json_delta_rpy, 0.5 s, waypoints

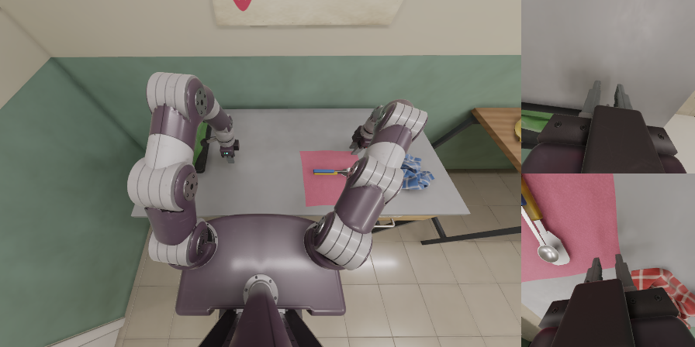R 516 -465 852, 1 0 -100, 100 -1 1, 27. L 448 134 884, 1 0 -100, -100 1 -1, 28. Base. Head 0 62. Camera 8 -2 1561, 47 0 -88, 0 -100 0

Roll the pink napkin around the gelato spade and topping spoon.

{"right": {"position": {"x": 0.9, "y": 17.0, "z": 0.6}}, "left": {"position": {"x": -0.3, "y": 0.3, "z": 0.1}}, "base": {"forward": -0.9, "left": -14.5, "turn_left": 0.0}}
